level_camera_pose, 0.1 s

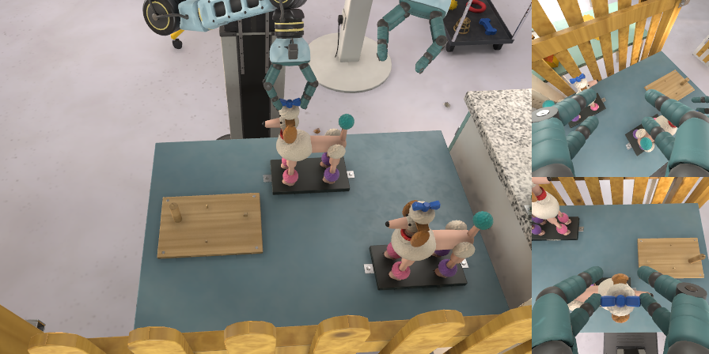R 53 669 665, 4 84 -55, -100 1 -5, 37, tips 19 -27 131, 19 27 131, -19 30 132, -19 -30 132. L 243 506 611, -33 69 -64, -89 0 46, 54, tips 19 35 131, 19 -35 131, -19 -35 131, -19 35 131. Base. Camera 981, 0 82 57, 100 0 0
R513667416504584445400501495037t500500500i500500500m500500500r500500500 L561626403467569436411500546054t500500500i500500500m500500500r500500500 B500500500

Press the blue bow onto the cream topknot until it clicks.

R513668416504584445400501495038m500458482r500541482
